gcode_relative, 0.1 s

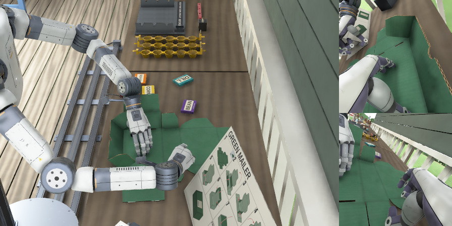R 639 -247 50, 12 49 -86, 58 67 46, 28, tips 16 17 106, 16 77 107, 6 44 74, -10 40 66, -21 39 60. L 511 -65 14, 1 -2 -100, -13 99 -2, 96, tips 15 13 122, 22 -106 124, 3 -113 124, -13 -107 122, -28 -104 102. Base. Camera 408 -1395 1135, 14 79 -59, 98 -18 -1

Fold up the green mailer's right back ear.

T1 G91 G1 X-1.2 Y-8.5 Z-7.9 A-5.5 B1.0 C-0.1 S28.1
T2 G91 G1 X0.0 Y0.0 Z0.0 A0.0 B0.0 C0.0 S92.5
T2 M100 (index) 0.0 1.0 0.0
T2 M100 (middle) 0.0 2.1 -0.9
